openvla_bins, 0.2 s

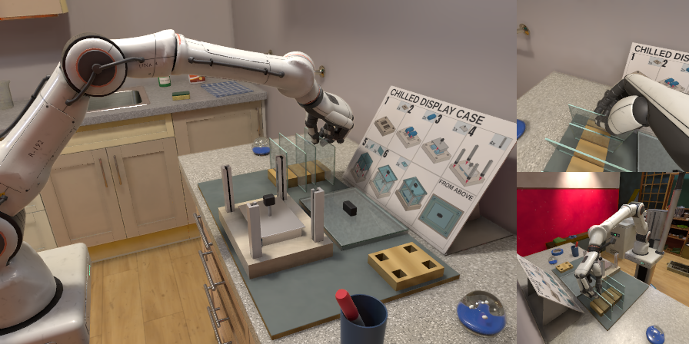R 174 -97 1117, -11 62 78, 94 -18 27, 0, tips 21 58 176, 34 76 177, 9 76 177, -14 57 88, -30 56 79. Base. Camera 1430, -6 -91 -42

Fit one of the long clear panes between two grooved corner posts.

127 111 120 128 128 128 0 128 128 128 128 128 128 128 128 128 128 129 126 127 129 127 128 128 128
